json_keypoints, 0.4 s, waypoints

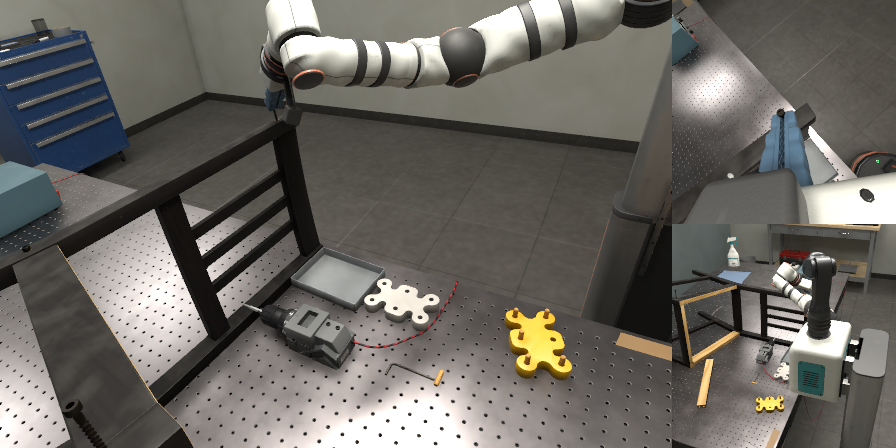R 270 -704 366, -36 -60 -71, -88 46 5, 3. Camera 876 -182 627, -68 -47 -56, -51 86 -10
{"arm": {"points": [313.4, -631.9, 451.4, 280.2, -709.6, 365.4, 260.2, -699.0, 366.6]}}

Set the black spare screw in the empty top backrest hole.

{"arm": {"points": [316.4, -634.6, 446.3, 278.7, -710.2, 360.5, 261.4, -700.2, 361.7]}}
